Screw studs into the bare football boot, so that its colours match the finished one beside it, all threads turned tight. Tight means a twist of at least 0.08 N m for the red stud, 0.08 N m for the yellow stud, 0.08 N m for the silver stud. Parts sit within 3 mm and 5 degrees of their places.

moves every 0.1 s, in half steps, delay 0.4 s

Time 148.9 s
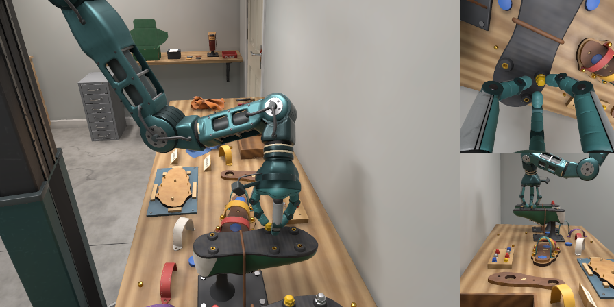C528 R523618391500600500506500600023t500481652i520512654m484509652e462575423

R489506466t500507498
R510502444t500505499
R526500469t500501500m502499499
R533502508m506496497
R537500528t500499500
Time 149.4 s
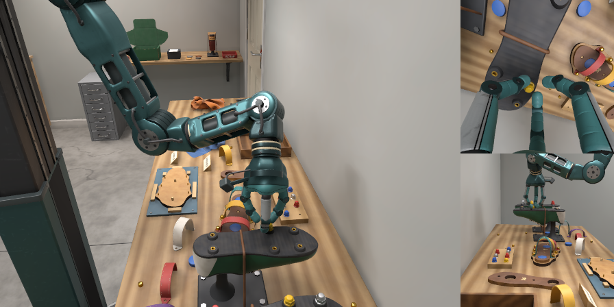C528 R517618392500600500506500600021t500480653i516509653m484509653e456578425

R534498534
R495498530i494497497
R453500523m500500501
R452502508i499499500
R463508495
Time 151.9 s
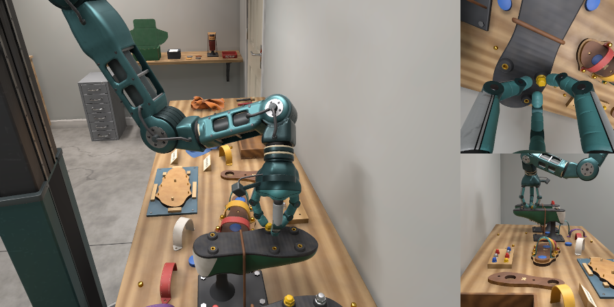C528 R524618392500600500506500600021t500482652i518511653m485509652e463575423

R486510469
R505508451
R519502477
R520506509500496500500m505497498
R511504517500462500500m504498498
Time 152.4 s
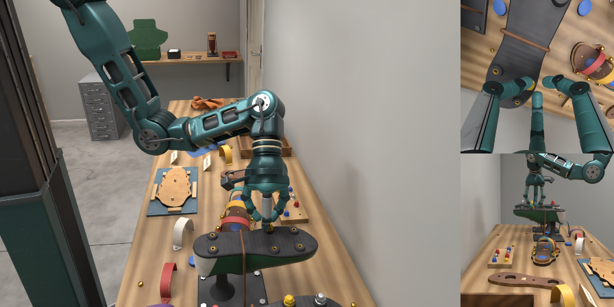C528 R517618392500600500506500600019t500482652i516509652m484509653e456578425

R501500509500426500500m501499499
R496498505500410500500
R497498503501408498500
R500500500501408498500
R503502497498414499500
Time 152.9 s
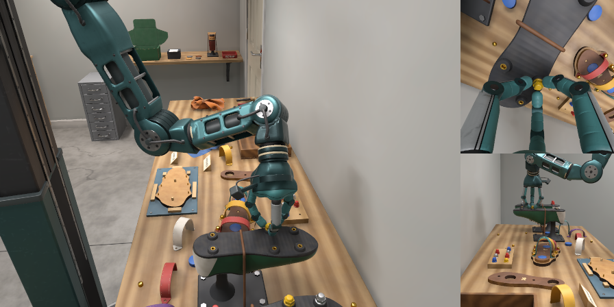C528 R520619391500600501478499597019t500482653i516509652m485509652e455578424

R503500497498446499500
R499500497501480498500
hold
R499500502
Rt500503500i498499501m501499501
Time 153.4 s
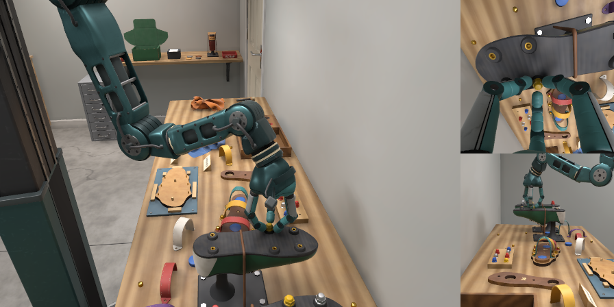C528 R520619391500600500417500556019t500482653i516509652m485509652e447581423

Rt500505500i496498501m503498501
Rt500505500i496497500m504498500
Rt500505500i500500499m505497500
Rt500500499m505497500
Ri500500499m505497500
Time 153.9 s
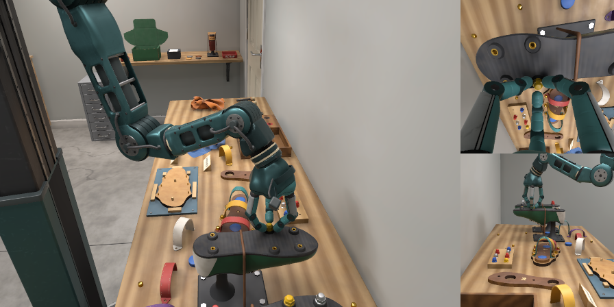C528 R520619391501600500416500555018t500484653i515509653m485509653e446581423

Rt500505498i494496498m504498498
Rt500512496i487492494m509495494
Rt500514494i484490491m512493491
hold
R498498499500504500500t500512494m513493492
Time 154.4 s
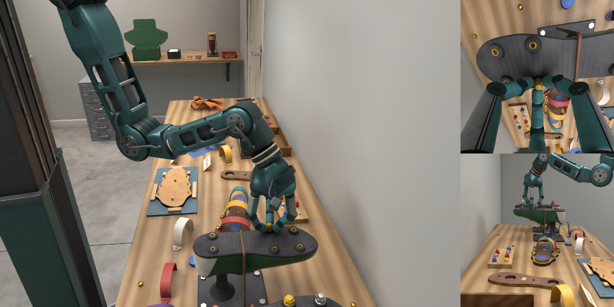C528 R520619391501600501416500555013t500485652i516509653m490506654e446581423

R497498501499526502500
R499500502499550502500m513492492
R497500501500562500500t500514493i484490490m515491490
R497498501500564500500t500515492i482489489m517490489
R499498502500564500500t500516491i481488488m518489487
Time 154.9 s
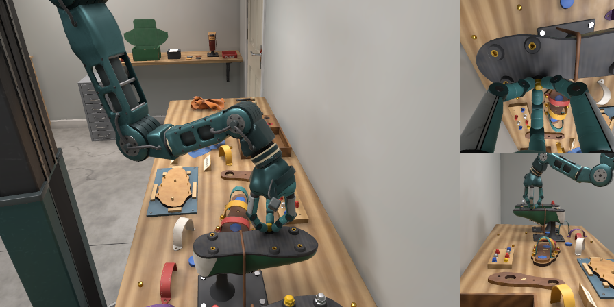C528 R520619391500600500421500561010t500487653i514508652m490506652e447581423

R499498502500562500500
R499498502500540500500t500516492m518489488
Ri481488488
Ri480488488m516491489
hold
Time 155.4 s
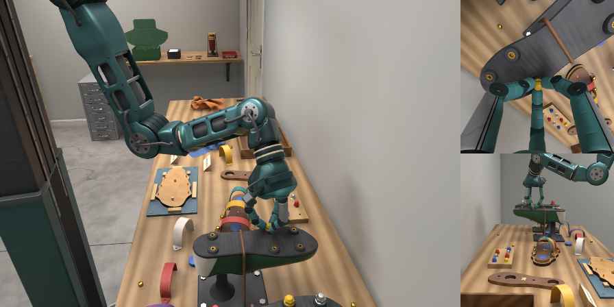C528 R520619391501600500467500594010t500487653i514508652m491505652e453579424

R494500498499504502500t500518491i481487488m515491490
R496500499499528502500i481487488m515491490
R496500499502554501500i481487488m515491490
R494500498502568501500i481487488m514491490
R492500499501566503500i481486488m513492492
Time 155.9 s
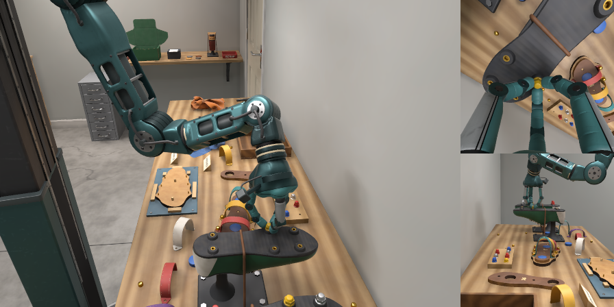C528 R521619391501600500475500597009t500486653i514508652m492505651e454579424

R490500503501542503500i480486487m511493493
Ri479485486m509495494
Rt501515491i479484486m508495495
Rt501515491i479484486m507496496
Rt501512494i484487490m505497497
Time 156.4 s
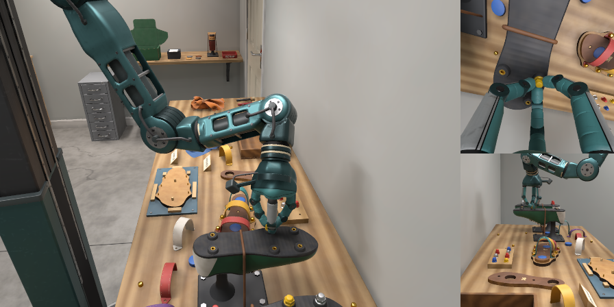C528 R522619390501600500524500597006t500489653i516509654m496502649e462575423

Rt500504498i494496497m502499499
R489496507t500499500i501500500m499500500
R489486507501500503500t500499500
R490474509501496503500t500499500i501501500m499501500
R502468524500482500500t500499499i503502500m498501499
R515470540500470500500t500494499i505503499m492504501
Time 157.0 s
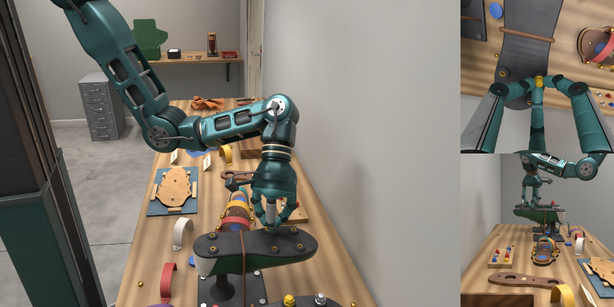C528 R521618390501600500525500597009t500486653i517510654m495503649e462575423

R523482553500466500500i502501499m491505502
R526492558500466500500i499499499m492505503
R523498559500464500500m495503502
R520500561500464500500
R520500561500466500500m498501501
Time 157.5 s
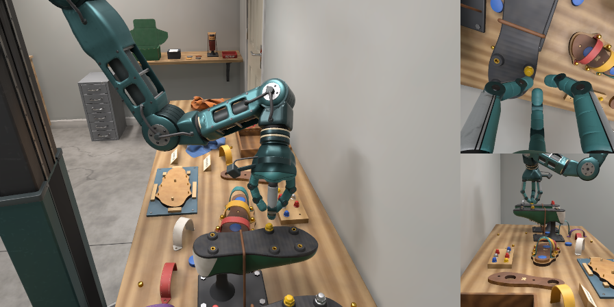C528 R522612397501600500510500600018t500482652i520511653m490506650e462575424

R522500561502466501500
R525500560502464501500
R523502559500464500500
R523502559501466498500
R523504559501466498500
